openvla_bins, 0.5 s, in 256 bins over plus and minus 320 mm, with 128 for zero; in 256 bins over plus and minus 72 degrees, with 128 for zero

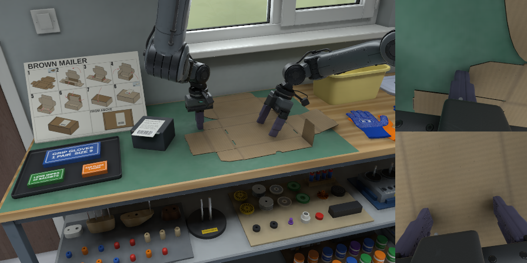R 253 -18 1137, -36 86 37, -24 -47 85, 94. L 9 -24 1190, 4 87 49, 97 -15 19, 0. Base. Camera 1376, -6 -87 -49

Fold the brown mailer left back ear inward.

128 128 128 128 128 128 254 130 118 123 128 128 128 4 128 128 128
